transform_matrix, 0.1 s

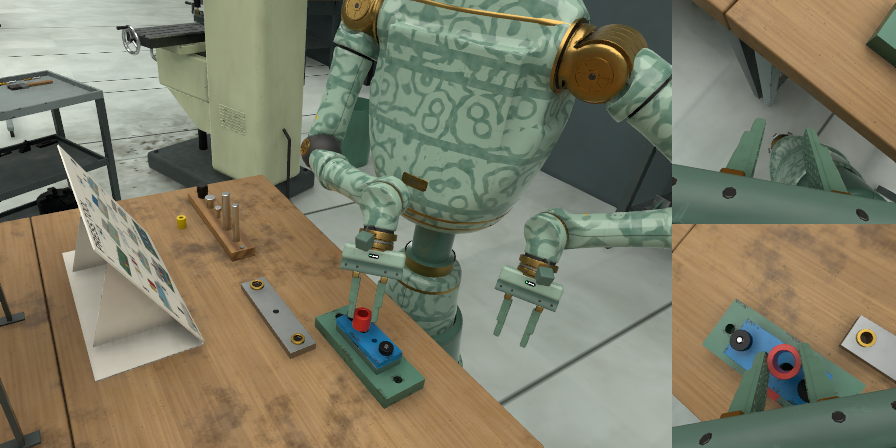R 367 69 104, 46 25 -85, 51 -86 2, 31. L 171 280 65, 46 9 -88, 17 -99 -1, 39. Base. Camera 935 440 699, -67 -53 -52, -66 75 8
right matrix: 0.729 0.511 0.456 0.367 0.447 -0.859 0.249 0.069 0.518 0.023 -0.855 0.104; gripper: 0.031
left matrix: 0.872 0.168 0.460 0.171 0.145 -0.986 0.085 0.280 0.468 -0.007 -0.884 0.065; gripper: 0.039
base: 0.000 0.000 0.000

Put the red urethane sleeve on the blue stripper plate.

right matrix: 0.732 0.511 0.451 0.364 0.445 -0.859 0.252 0.069 0.517 0.017 -0.856 0.103; gripper: 0.028
left matrix: 0.872 0.168 0.460 0.171 0.145 -0.986 0.085 0.279 0.468 -0.008 -0.884 0.065
